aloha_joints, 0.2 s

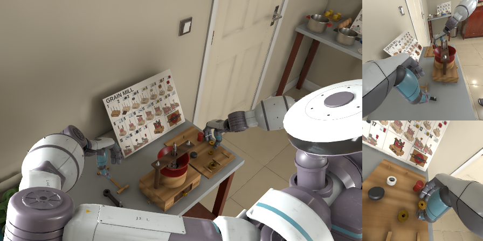R joints 78 72 -89 109 28 -52 81, 643 -432 789, 0 -1 -100, 96 -30 0, 40, tips 21 28 153, 33 89 155, 9 88 154. L joints 129 49 -128 97 -39 40 140, 678 161 1004, -27 -14 -95, -47 89 0, 56, tips 21 -20 153, 30 -97 155, 5 -96 155. Torso joints 498. Base. Camera -22 675 1992, 47 -59 -65, -72 -69 11
[2.244, 0.848, -2.228, 1.698, -0.676, 0.704, 2.439, 0.47, 0.021, -0.020, 0.153, 0.030, -0.097, 0.155, 0.005, -0.096, 0.155, 1.360, 1.251, -1.557, 1.900, 0.487, -0.912, 1.415, 0.34, 0.021, 0.028, 0.153, 0.033, 0.089, 0.155, 0.009, 0.088, 0.154, 0.498, 0.000, 0.000, 0.000]

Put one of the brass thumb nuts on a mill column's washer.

[2.244, 0.848, -2.228, 1.698, -0.676, 0.704, 2.439, 0.47, 0.021, -0.019, 0.153, 0.030, -0.097, 0.155, 0.005, -0.097, 0.155, 1.359, 1.251, -1.557, 1.901, 0.484, -0.912, 1.417, 0.30, 0.021, 0.032, 0.153, 0.033, 0.087, 0.155, 0.009, 0.086, 0.154, 0.498, 0.000, 0.000, 0.000]
